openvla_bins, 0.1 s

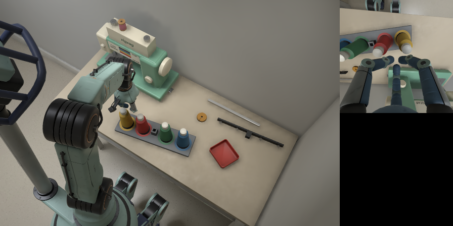R -160 -30 1208, 2 46 89, -52 -75 41, 12, tips 0 -14 145, 12 7 144, -12 7 144. Base. Camera 1230, -3 -46 -89

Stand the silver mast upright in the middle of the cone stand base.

147 123 130 128 135 143 43 128 128 128 128 128 128 128 128 128 128 128 128
